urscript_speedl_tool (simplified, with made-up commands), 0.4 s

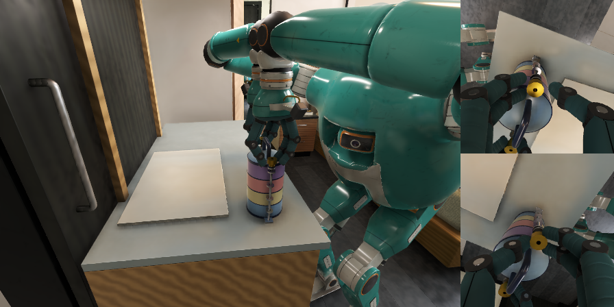R 78 205 552, 0 100 -1, 81 1 59, 12, tips 0 -15 145, 12 14 146, -12 13 146. L 85 209 439, 0 100 0, -93 0 -36, 27, tips 0 23 146, 12 -21 147, -12 -21 147. Base. Camera 1077, -1 41 91, 100 2 0

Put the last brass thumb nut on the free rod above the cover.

right: speedl(in_tool([0.000, 0.000, 0.008, 0.00, 0.00, 0.00]), a=5)
right: rq_move(255)
right: set_thumb([0.000, 0.000, 0.000])
right: set_index([0.000, 0.000, 0.000])
right: set_middle([0.000, 0.000, 0.000])
left: speedl(in_tool([0.000, 0.000, 0.000, 0.00, 0.00, 0.00]), a=5)
left: rq_move(199)
left: set_thumb([0.000, 0.000, 0.000])
left: set_index([0.000, 0.000, 0.000])
left: set_middle([0.000, 0.000, 0.000])
set_base([0.000, 0.000, 0.000])
